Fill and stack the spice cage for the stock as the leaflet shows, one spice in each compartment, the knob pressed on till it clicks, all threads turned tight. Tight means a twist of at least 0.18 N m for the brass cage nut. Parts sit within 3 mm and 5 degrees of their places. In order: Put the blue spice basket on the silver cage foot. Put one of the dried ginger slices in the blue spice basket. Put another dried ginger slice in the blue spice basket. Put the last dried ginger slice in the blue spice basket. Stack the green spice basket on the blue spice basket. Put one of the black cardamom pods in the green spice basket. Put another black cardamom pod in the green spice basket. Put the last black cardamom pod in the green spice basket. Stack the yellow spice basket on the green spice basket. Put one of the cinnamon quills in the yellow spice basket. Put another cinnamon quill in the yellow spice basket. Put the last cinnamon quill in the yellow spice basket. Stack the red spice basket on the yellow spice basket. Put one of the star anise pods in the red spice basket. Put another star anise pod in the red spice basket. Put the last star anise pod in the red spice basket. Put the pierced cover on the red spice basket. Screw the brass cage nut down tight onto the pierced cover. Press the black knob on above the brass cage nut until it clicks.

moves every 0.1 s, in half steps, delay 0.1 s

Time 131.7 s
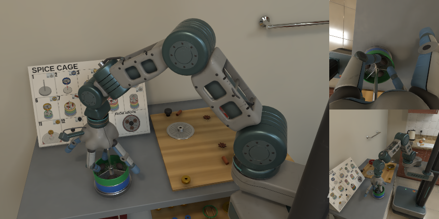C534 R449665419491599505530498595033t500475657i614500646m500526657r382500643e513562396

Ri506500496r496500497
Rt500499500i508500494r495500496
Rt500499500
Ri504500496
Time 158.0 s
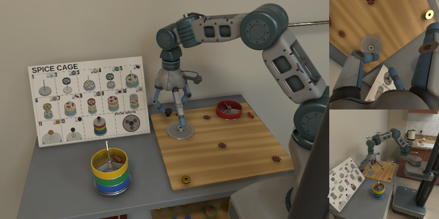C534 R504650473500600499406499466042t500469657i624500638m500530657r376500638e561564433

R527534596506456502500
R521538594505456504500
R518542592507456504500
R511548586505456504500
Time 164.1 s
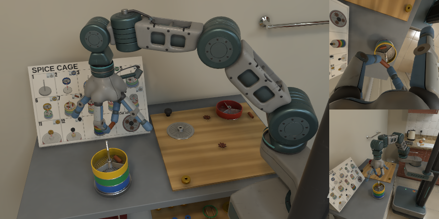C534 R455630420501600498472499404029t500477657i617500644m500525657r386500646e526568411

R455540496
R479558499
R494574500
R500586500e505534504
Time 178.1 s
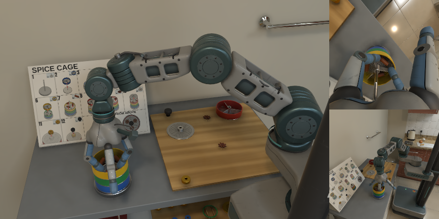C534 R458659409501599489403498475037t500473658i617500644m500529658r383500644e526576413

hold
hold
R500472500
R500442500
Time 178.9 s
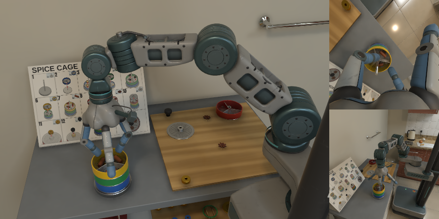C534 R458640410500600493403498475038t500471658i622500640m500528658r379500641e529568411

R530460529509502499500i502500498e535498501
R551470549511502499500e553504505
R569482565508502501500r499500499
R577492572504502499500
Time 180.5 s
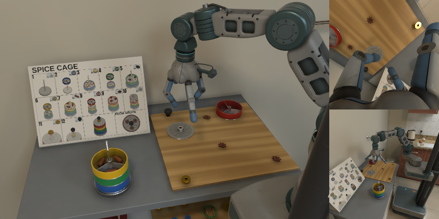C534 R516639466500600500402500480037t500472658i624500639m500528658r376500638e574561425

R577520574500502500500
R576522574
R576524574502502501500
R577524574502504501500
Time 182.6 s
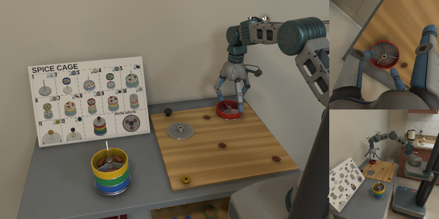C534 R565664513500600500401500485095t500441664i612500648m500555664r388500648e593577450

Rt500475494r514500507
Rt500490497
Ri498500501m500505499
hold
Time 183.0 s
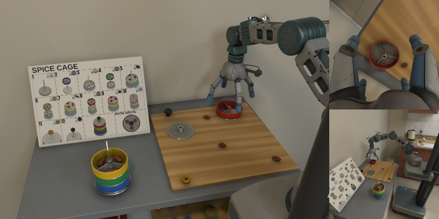C534 R565664513500600500401500485160t500407658i594500657m500591658r406500657e593577450

R500510500t500512500i487500501m500488500r512500500
R501530498m500488500r512500500
R501546498t500511499i489500499m500489499r511500499
R500552500t500501500i498500500m500498500r503500500
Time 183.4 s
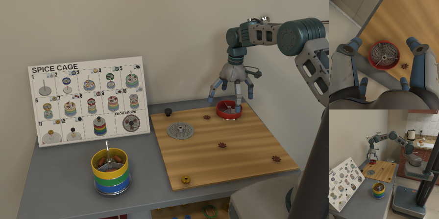C534 R565668513500600500401500485146t500418658i582500658m500583658r417500658e593579451

R500550500t500503501i496500501m500496501r504500501
R500544500t500504500i496500500m500496500r504500500
R500530500t500503500i496500500m500496500r504500500
Rt500501500
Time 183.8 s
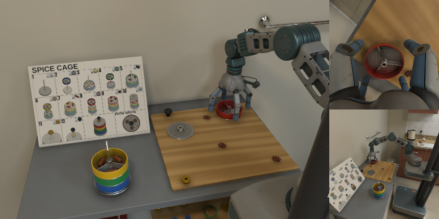C534 R565678513500600500401500485136t500422658i578500658m500578658r422500658e592583453

Rt500501499
Rt500502500i497500500m500497500r503500500
Rt500502500
Rt500505500i497500499m500497499r503500499
Ri497500500m500497500r503500500
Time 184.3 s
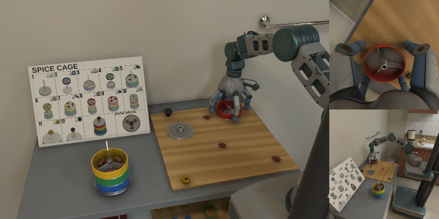C534 R565679513500600500401500485132t500424658i575500658m500575658r425500658e592583453

Rt500504500i496500500m500496500r504500500
Rt500505500i496500500m500495500r505500500
Rt500505500i496500500
Rt500505500i496500500m500496500r504500500
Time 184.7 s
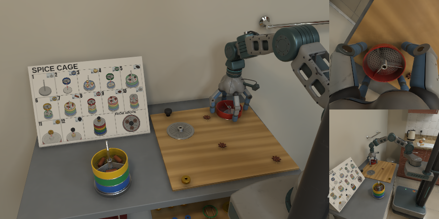C534 R565679513500600500401500485122t500430658i571500658m500571658r429500658e592583453

Rt500505500i496500500m500495500r505500500
Rt500505500i496500500m500495500
Rt500505500i496500500m500495500r505500500
Rt500505500i496500500m500495500r505500500
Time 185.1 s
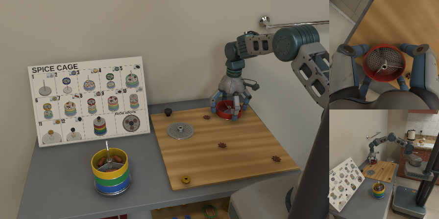C534 R565679513500600500401500485110t500436658i566500658m500566658r434500658e592583453

Rt500499500i496500500m500495500r505500500
Ri496500500m500501500r505500500
Ri500500499r499500500
Rt500506500i493500500m500493500r507500500
Rt500512499i485500499m500484499r515500499
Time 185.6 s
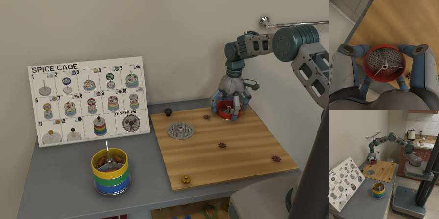C534 R565679513500600500401500485108t500437658i563500657m500564658r438500658e592583453

Rt500515499i479500499m500478498r522500498
Ri480500498
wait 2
R496480494
R487458487
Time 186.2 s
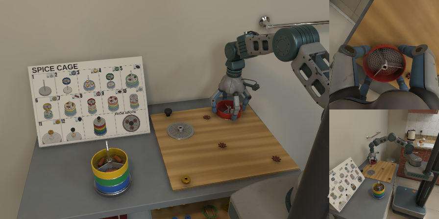C534 R565678513500600500401500485103t500440657i561500658m500562658r439500658e592583453

R467442472
R448438455500498500500
R433442442e480466458
R429446434
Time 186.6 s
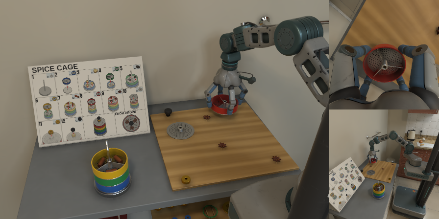C534 R557666506499600501401500484103t500440657i561500658m500562658r439500658e590576448

R427450434
R423454434
R422458432498498499500
R422460432
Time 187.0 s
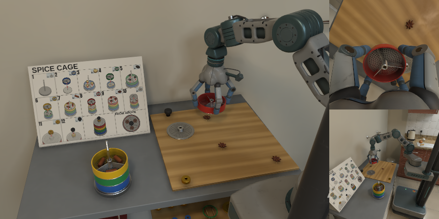C534 R541656492500600501401500484103t500440657i561500658m500562658r439500658e585569439

R422462430
R422462432
R422464432
R420466431e464494475
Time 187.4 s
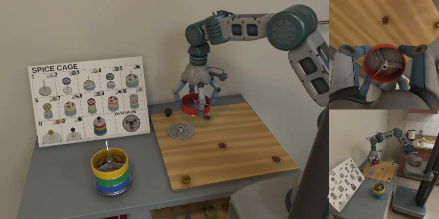C534 R524648477500600500401500484103t500440657i561500658m500562658r439500658e578564432

R422466430e461502478
R422466430500498500500
R420468429
R418470429
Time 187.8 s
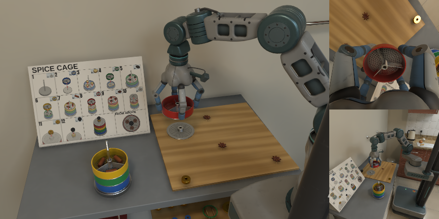C534 R505640460500600500401500483103t500440657i561500658m500562658r439500658e567563425

R420470431
R420472431
R420474429
R418476429500498500500
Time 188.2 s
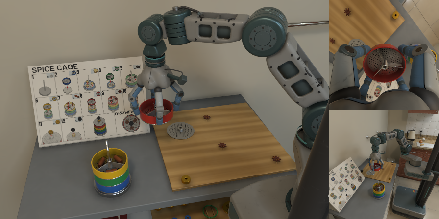C534 R490635446500600500401500483103t500440657i561500658m500562658r439500658e558563422

R418478429
R418480429
R418484429
R420490429500498500500
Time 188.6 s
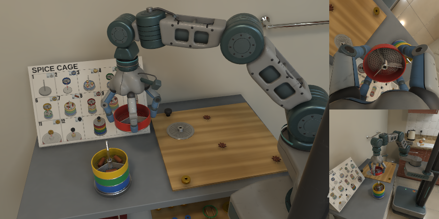C534 R472630431500600500402500482103t500440657i561500658m500562658r439500658e544565417

R427502434
R437512443
R461524466
R482530485
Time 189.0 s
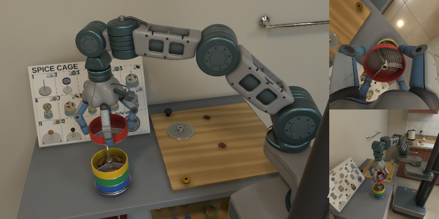C534 R457631418501600500402501482103t500440657i561500658m500562658r439500658e529569410

R497520497
hold
R501500498
hold
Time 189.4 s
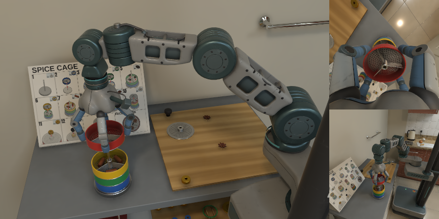C534 R456635417500600500402500482103t500440657i561500658m500562658r439500658e527571409

hold
R500500500
R500504500
R500506500
R502508501
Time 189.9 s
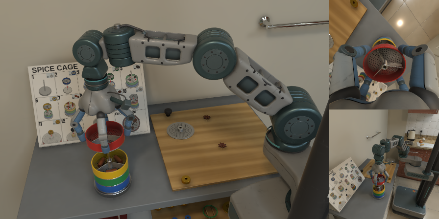C534 R456636417500600500402500482103t500440657i561500658m500562658r439500658e527571409

R502508501
R500508500
R500506500
Ri480501498r520501498
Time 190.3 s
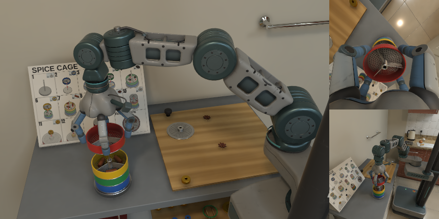C534 R456638417500600500402500482103t500440657i561500658m500562658r439500658e528572410

Ri480501498r520501498
Ri480501498r520501498
R501502498i480501498r520501498
R501520498i480501498r520501498
R500542500i480501498r520501498
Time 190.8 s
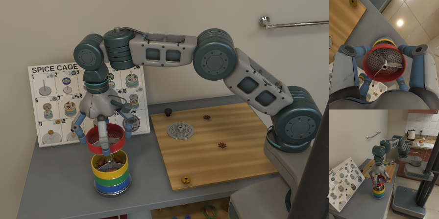C534 R456638417500600500402500482103t500440657i561500658m500562658r439500658e528572410

R500560500i480501498r520501498
R500564500i480501498r520501498
R500556500i480501498r520501498
R500540500i480501498r520501498
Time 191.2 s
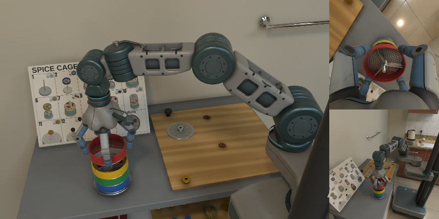C534 R456651417501600500402501482103t500440657i561500658m500562658r439500658e527576410

R501520498499500502500i480501498r520501498
Ri480501498r520501498
Ri481501498r520501498
Ri481501498r520501498
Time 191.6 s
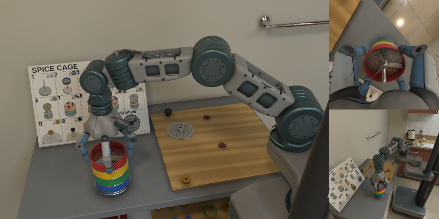C534 R456655417500600500402500482103t500440657i561500658m500562658r439500658e527576410

R500500500t500512499i487502499r513502499
Rt500506501i493501501m500487501r507501501
Rt500492504i521501501m500504504r479501501
Rt500476502i542500494m500522502r458500494
Rt500471499i552500486m500528499r444500482
Ri539500484m500521497r461500484
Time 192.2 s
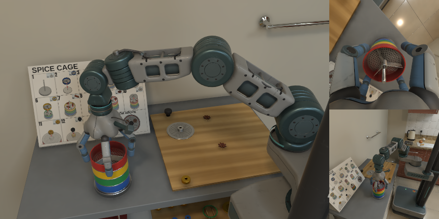C534 R456655416500600500402500482132t500423661i589500657m500574661r411500657e527577410

Rt500489497i523500486m500514497r479500488
Ri512500491r492500494
Ri507500494r493500494
R500496500t500499500i504500496
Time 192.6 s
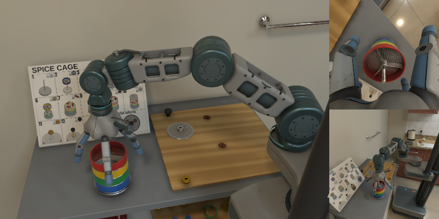C534 R456655416500600500402500482160t500407657i621500641m500593658r381500642e527577410

R500474500500502500500
R504450501
R514438509500506500500r499500499
R528440518500510500500t500506500m500494500
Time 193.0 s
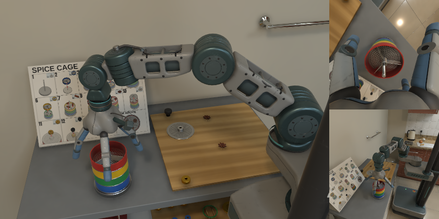C534 R456650417500600500402500482160t500407657i624500638m500593657r377500638e528574410

R551450532500514500500t500512500m500488500
R571462541501514498500t500511500m500488500
R586476546501516498500t500511500m500489500
R593488544498516499500t500511500m500489500
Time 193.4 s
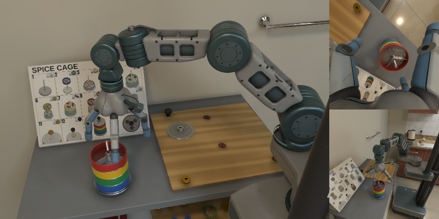C534 R468638424500600501400500493144t500419658i624500638m500582658r376500638e542565413

R595496542498516499500t500511500m500489500
R597502539499514497500t500511500m500489500
R598508535501514498500t500511500m500489500e580482506
R599512533500514500500t500511500m500489500
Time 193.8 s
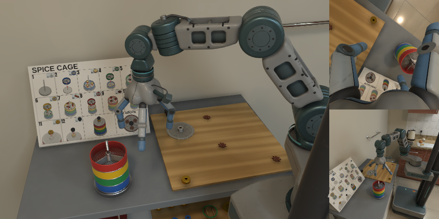C534 R489638433500600500400500504117t500433658i624500638m500569658r376500638e561559416

R601514532498514499500t500511500m500489500
R598518529499514497500t500511500m500489500
R597520524501514498500t500512500m500489500
R600520523500514500500t500512492m500488499
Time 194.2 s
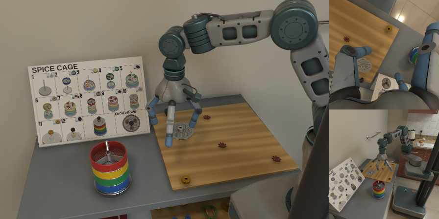C534 R508641438500600500401500514093t500446658i624500638m500557658r376500638e573556415

R601522521500514500500t500513481m500488490
R600524516498514499500t500513472m500488481
R599526514499514497500t500511479m500487472
R599526512501514498500t500503489m500488478
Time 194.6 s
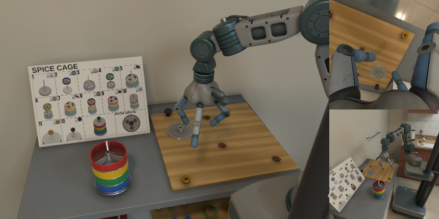C534 R529646443499600500403499524059t500464639i624500638m500542649r376500638e589552413

R601528508500514500500t500503497m500496488
R601530506500514500500m500497495
R600532504500514500500m500500498
R599534501499514497500t500503498i499500501m500497497r501500501e548500476
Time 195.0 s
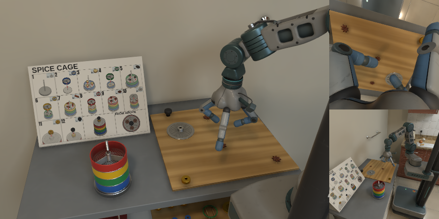C534 R554653445499600500406499535043t500470628i624500638m500532628r376500638e604549408

R598534497499514497500t500500499i500500499m500499500r499500500
R599536495500514500500t500501499i499500501m500497499r501500501
R595540494500514500500t500499500i501500499m500499501r499500500
R592544491500514500500t500501500
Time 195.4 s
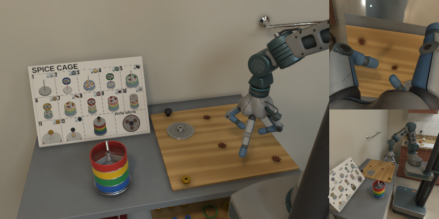C534 R572660444500600500410500544041t500470628i623500639m500530627r376500638e611549404

R586548489501514498500
R576550487501516498500
R552548488500514500500
R532540494500510500500t500499500
